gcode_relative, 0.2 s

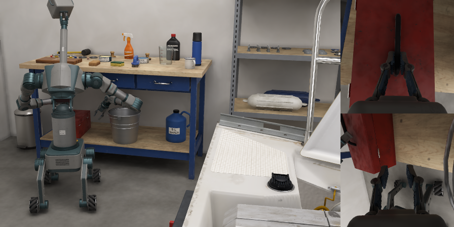R 500 -198 221, 36 50 -79, -21 -78 -59, 40. L 663 48 193, 59 -21 -78, -23 -97 8, 11. Base. Camera -2764 -465 1209, 95 -10 -29, -10 -99 1

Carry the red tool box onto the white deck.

T1 G91 G1 X16.8 Y12.0 Z-0.7 A0.5 B1.3 C1.5 S40.2
T2 G91 G1 X-14.7 Y-8.2 Z2.2 A0.0 B0.0 C0.0 S0.2
